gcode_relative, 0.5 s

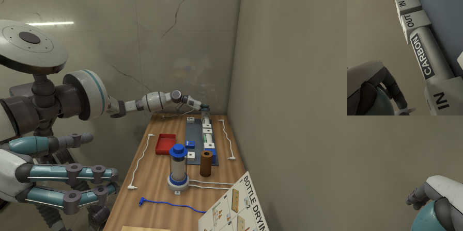R 686 -140 511, 32 93 -21, 95 -32 1, 119, tips 21 -14 152, 30 130 154, 6 130 155. L 341 963 119, 50 81 -31, -86 50 -10, 0, tips 24 -43 134, 27 -70 137, 8 -56 78. Base. Camera 967 -279 724, -55 71 -44, 80 60 -1

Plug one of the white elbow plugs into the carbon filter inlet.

T2 G91 G1 X-3.4 Y-3.6 Z-19.1 A0.4 B3.2 C0.0 S0.0
